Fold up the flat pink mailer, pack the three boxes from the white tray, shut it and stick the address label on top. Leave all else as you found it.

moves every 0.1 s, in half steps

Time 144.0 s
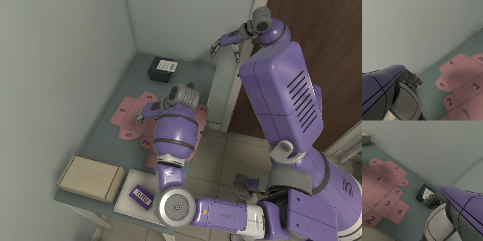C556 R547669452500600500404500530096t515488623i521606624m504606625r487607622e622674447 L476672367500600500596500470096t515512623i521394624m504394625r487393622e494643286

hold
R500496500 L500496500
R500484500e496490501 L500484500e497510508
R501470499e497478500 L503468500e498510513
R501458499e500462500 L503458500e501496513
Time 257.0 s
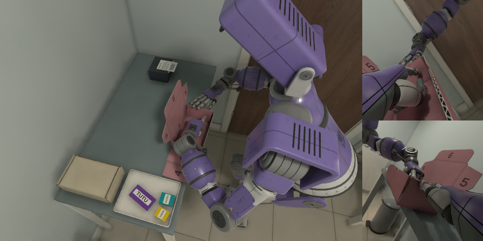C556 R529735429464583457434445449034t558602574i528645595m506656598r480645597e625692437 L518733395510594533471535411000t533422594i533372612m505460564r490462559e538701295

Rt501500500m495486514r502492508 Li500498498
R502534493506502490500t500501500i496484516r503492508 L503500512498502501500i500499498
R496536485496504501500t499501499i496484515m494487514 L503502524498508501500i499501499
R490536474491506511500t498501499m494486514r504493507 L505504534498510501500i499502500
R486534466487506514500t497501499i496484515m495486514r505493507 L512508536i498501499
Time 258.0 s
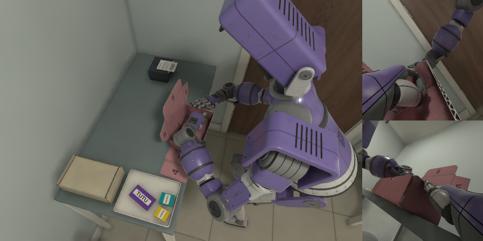C556 R525737422440553441453416472021t550607572i524639602m501646609r479635606e616701423 L520732404513593535467537413000t533422594i528406621m505460564r490462559e536702302

R502514485523500473500t499499503i501489509m501494505r507505496 L509510516i499475494
R511520495529500463500i502491508r506505496 L504510507i500475494
R515522500529500463500t503496506i503492507m501497503r505503497 L501512502i500474494
R515524502529498463500t503496506i504493506m501497502r504504496 L500512500i501475493
R515524502527498461500t504496506i504494506m500498502r502504496 L499510498i501476492
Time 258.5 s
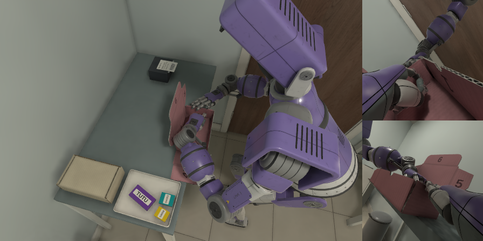C556 R528736424454572448437432462022t546608571i525640601m504651605r485644599e624696429 L520733403513593534467536413000t533422594i527397621m505460564r490462559e536702302

R517526501527498461500t505495506i504495505m499498502r501503497 L499506498
R518526503528496461500t505495506i503495505r501501498 L496502495i502479492
R516528504526496466500t506495505r500499501 L496500493i503480492
R511532503t509494505m497493508 L495496489i503484493
R507536504515496487500t509494505m495490512r499498502 L494490487i503484492
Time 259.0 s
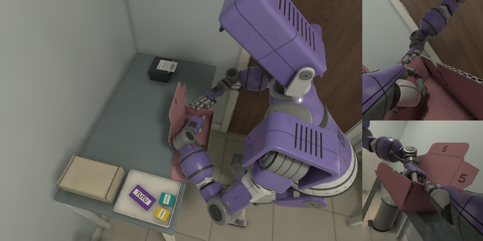C556 R531735426469585456426450455030t548607572i529645594m508658595r486647595e629691437 L519734399512594532467534412000t533422594i529381617m505460564r490462559e536701299

R506536507514496490500t508494506i500490510m494489513r498498502 L493490483
R508536508514498490500i499490511m494488514r498498502 L494494487i502492495
R508536508512498492500t507494507m493487515r497498503 L496498493i500504502
R508536506512498492500t506493507i498490511m492487515r498498503 Li499515508
R508534506512498492500t505493508i497490511m492488514r498498502 Li498516508
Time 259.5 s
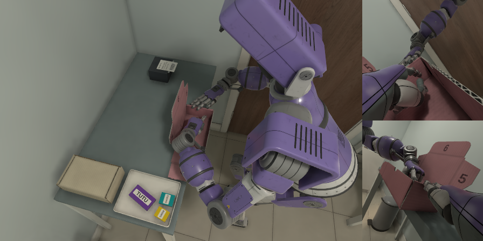C556 R531735428468585457428449453030t550606572i529644595m506658597r482645597e628691437 L518733397512594532467534412000t533422594i530382618m505460564r490462559e536701297

R508534506m492487515 Li499512506
R507536504512500490500t506493508i497489511m493487515
Rt504494508m493486515r501501499
Rt505493508r501501499 Li500501500
Rt503494509m493485515
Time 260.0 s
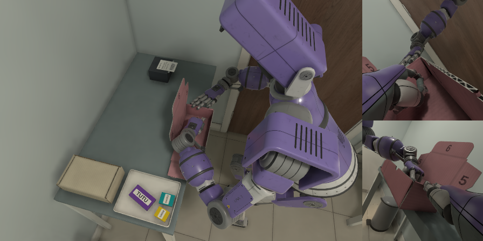C556 R531735429467584458429448453029t549606573i528643597m505657598r482644598e628691437 L518733397512594532467534412000t533422594i529390622m505460564r490462559e536701297

R506536500 L497494490500498500500
R506532500t501494509i497490510m493485515 L497484466500494500500
R506526500m493483516 L493472444498490501500
R506522500t502494508m494482517 L487462437494490502500
R505516503i498492509m494482516r502502499 L482454435490490501500e498480449
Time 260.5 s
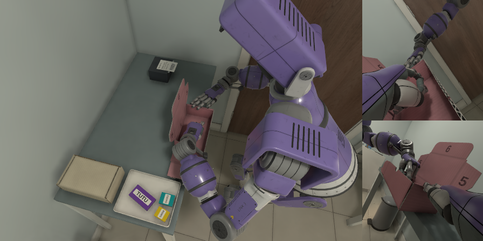C556 R531734428468585458428449452028t548605576i526641599m504654601r481643599e628690438 L516727386509595531472533410000t533422594i529390621m505460564r490462559e537698286

R505504505t502495506i498493507r503502498 L480450435488492501500
R507484510512498492500t502495506i498493507m494483515r503504496e512476528 L477448432492490502500
R505458517516494491500t502498502i500497503m496486513e509464545 L476452428502486499500
R497424518526484489500t502501499i500499501m497489510r504505494 L480464437508488498500
R486398508542470486500t504503494i502506494m500498502r501501499 L489484468506494498500
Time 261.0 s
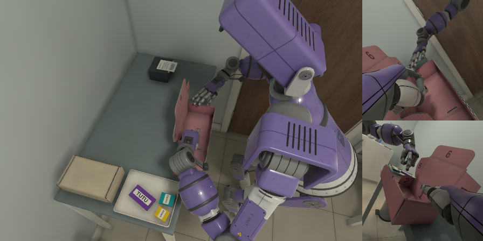C556 R532721432477592469430463439021t551601581i525636605m499638616r484645598e630683447 L510714367505595531482531407000t533422594i529390621m505460564r490462559e538690270

R484404500544470486500t505503494i502507493m504511490r499500499
R491452498523484492500t504502495i501505494m505514487r499500500
Ri501503496m504512489
Rm502506494r499500500
Rr499500499
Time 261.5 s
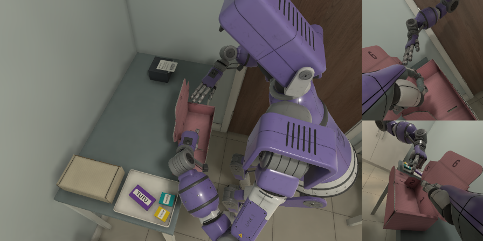C556 R530711432484597482436476427029t556604575i527643597m504653602r483643600e624674460 L510714367505595531483531407000t533422594i529390621m505460564r490462559e538690269

Rt501499500i500499501m501500500r499503497
Rt502496505i501493507m500480516r500496503
R500500500t498489512i501481517m500424522r503454521
Rt490483517i502476519m501392486r506406504
Rt479479514i501475517m501412447r507402458
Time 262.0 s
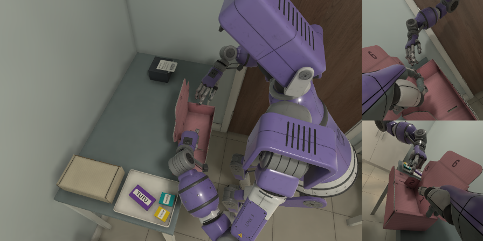C556 R530712432484597482436476427000t550591590i529623615m505559613r486572619e624674460 L510714367505595531483531407000t533422594i529390621m505460564r490462559e538690269

Rt481485508m501459441r505441437
Ri500491504
Rt495497500i500496501
Rt498497501m500500497r500501495
R489500482504492499500t500498500 L503504482504498499500
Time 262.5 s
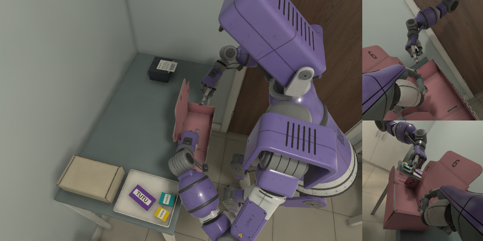C556 R530712432485597482436476427000t533579594i529610621m505540565r490537559e624674460 L510714367505595531483532407000t533422594i529390621m505460564r490462559e538690269

R467500443509474495500t500498501 L511514443512494499500
R453502414514460492500e385530520 L515522413518490497500
R448506404516456491500e368546498 L517524404522488496500e592454428
R452520412514462492500e377548476 L523524411520490497500e594460451
R463544427515472494500 L536526421514492498500
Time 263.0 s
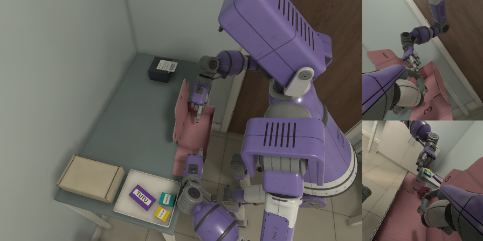C556 R518715410497600492464491407000t533578595i529610621m505540564r490538558e596683461 L515719345504588547492547412000t533422594i529390621m505460564r490462559e558679253

R477562446511484495500 L549528438508494500500
R486566466508494498500 L563530457502498499500
R494562485504498499500 L561534481490500501500
R499556498 L543538506473500501500
R502548508 L521532515469500502500
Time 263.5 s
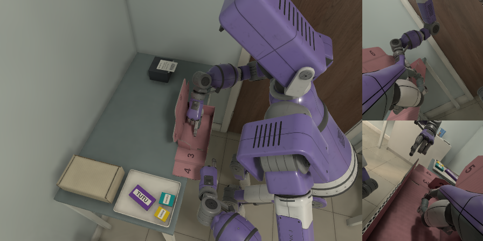C556 R516732404499600497469497405000t533578595i529610621m505540564r490538558e589689454 L528728338502592538493538408000t533422594i529390621m505460564r490462559e573673249

R505540517 L507516510
R505528519i500499501 L494506510496500499500
R506524513 L472506520
Ri498491504 L453506526
Ri498489505 L446498521
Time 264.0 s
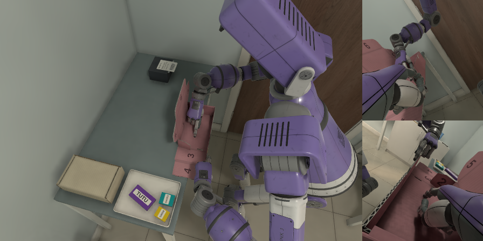C556 R516735407498600493469493405000t533578595i530619617m505540564r490538558e592689454 L522730343502594534493534406000t533422594i529390621m505460564r490462559e566677251

Ri498488506 L450488520496502501500
Ri498486506 L454482528490504501500
Ri498485506 L459476540484506500500
R503516503510500497500i498485506 L471476552478508502500i498498500
R503516503i498484507 L485478556476508503500
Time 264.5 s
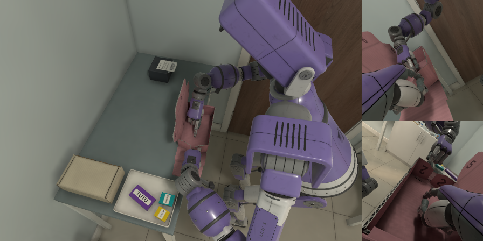C556 R516734406498600493469492405000t533578595i530618618m505540564r490538558e592689454 L512725352503598520487520403000t533422594i529391622m505460564r490462559e549684258

Ri497482507 L499478556474508503500
L513482554476506505500i499497499
Ri497481507 L528490546485504504500
Ri497480507 L536496533494502500500
Ri497479507 L539498522498502499500i501497498
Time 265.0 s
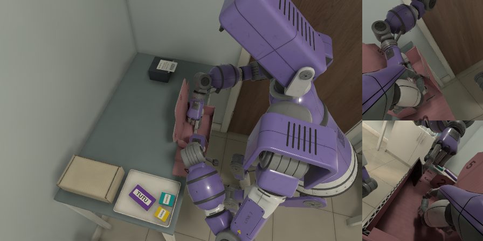C556 R516734406498600492469492405000t533578595i529617618m505540564r490538558e592689454 L518722363501600505483505402000t533422594i527390622m505460564r490462559e539692272

Ri497478507 Li502497498
Ri497478507 L489500497
L464502483504500499500i502499499
Ri497477507 L458504468508498498500
L467510455514494498500i501501500e522474452
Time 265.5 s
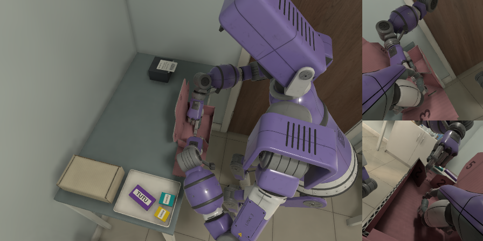C556 R516734406498600492469492405000t533578595i529616619m505540564r490538558e592689454 L513723359501600509483509402000t533422594i529388620m505460564r490462559e539690269

Ri497476507 L479514448522492496500i500502501e545470439
R498518509i497475507 L495520437528484496500e561450422
R488518510i497474507 L506524426531472500500e583430412
R480518512i496473507 L518528416529460500500e609426422
R475518515i494473507 L540532420519456501500e627436448
